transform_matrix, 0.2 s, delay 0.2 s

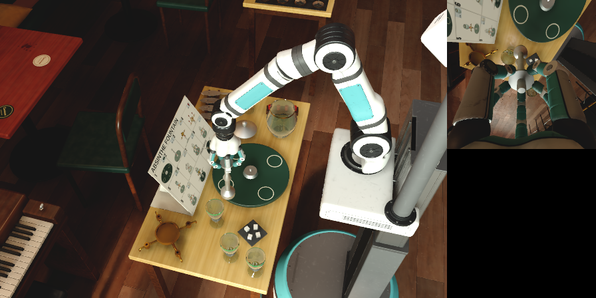R 510 58 353, 0 1 -100, -85 53 0, 42, tips 0 -30 146, 28 -9 146, 17 23 146, -17 23 146, -28 -9 146. Base. Camera 204 952 1609, 21 -59 -78, -96 -27 -5
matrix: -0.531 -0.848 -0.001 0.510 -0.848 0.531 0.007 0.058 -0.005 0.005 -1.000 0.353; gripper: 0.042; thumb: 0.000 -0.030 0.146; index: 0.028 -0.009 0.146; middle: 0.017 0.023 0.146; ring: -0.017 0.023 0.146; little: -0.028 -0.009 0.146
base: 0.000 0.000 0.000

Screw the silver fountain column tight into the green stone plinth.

matrix: -0.538 -0.843 0.002 0.493 -0.843 0.538 -0.006 -0.050 0.003 -0.005 -1.000 0.325; gripper: 0.027; thumb: 0.000 -0.019 0.141; index: 0.012 -0.004 0.139; middle: 0.008 0.011 0.140; ring: -0.008 0.011 0.140; little: -0.013 -0.004 0.140
